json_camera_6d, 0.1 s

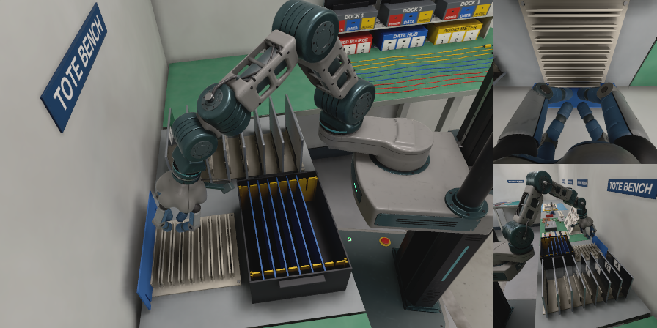R -169 134 796, -28 71 65, -60 40 -69, 19, tips 0 -19 157, 19 0 157, 0 19 157, -19 0 157. Base. Camera 795, -7 -71 -70
{"arm": {"position": [-0.169, 0.134, 0.796], "rotation": [0.750, 0.584, -0.311, -0.599, 0.402, -0.692], "gripper": 0.019, "thumb": [0.000, -0.019, 0.157], "index": [0.019, 0.000, 0.157], "middle": [0.000, 0.019, 0.157], "ring": [-0.019, 0.000, 0.157]}, "base": [0.000, 0.000, 0.000]}

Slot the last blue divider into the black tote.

{"arm": {"position": [-0.222, 0.142, 0.796], "rotation": [0.741, 0.609, -0.283, -0.583, 0.375, -0.721], "gripper": 0.019, "thumb": [0.000, -0.019, 0.157], "index": [0.018, 0.000, 0.157], "middle": [0.000, 0.019, 0.157], "ring": [-0.019, 0.000, 0.157]}, "base": [0.000, 0.000, 0.000]}
